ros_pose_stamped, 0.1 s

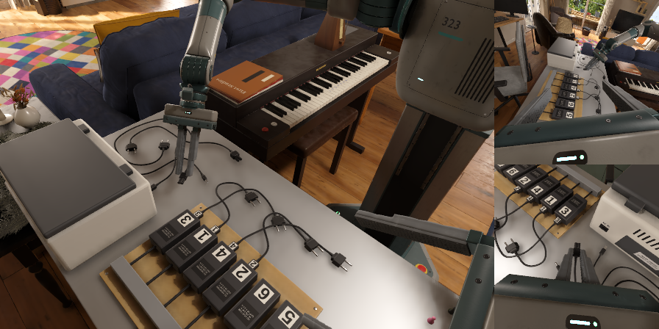R 591 -413 57, 49 32 -81, 54 -84 0, 18. L 695 65 309, -2 -88 -48, -93 -16 34, 128. Camera 913 102 647, -54 -49 -69, -70 71 4
right_pose: {position: {x: 0.5909, y: -0.4125, z: 0.0571}, orientation: {x: -0.912, y: -0.269, z: -0.296, w: 0.088}}
right_gripper: {position: 0.0179}
left_pose: {position: {x: 0.6952, y: 0.0653, z: 0.3094}, orientation: {x: 0.710, y: -0.484, z: 0.280, w: 0.429}}
left_gripper: {position: 0.1280}

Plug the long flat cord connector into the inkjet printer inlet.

right_pose: {position: {x: 0.6129, y: -0.4150, z: 0.0597}, orientation: {x: -0.936, y: -0.168, z: -0.303, w: 0.056}}
right_gripper: {position: 0.0000}
left_pose: {position: {x: 0.6951, y: 0.0652, z: 0.3095}, orientation: {x: 0.709, y: -0.484, z: 0.281, w: 0.429}}
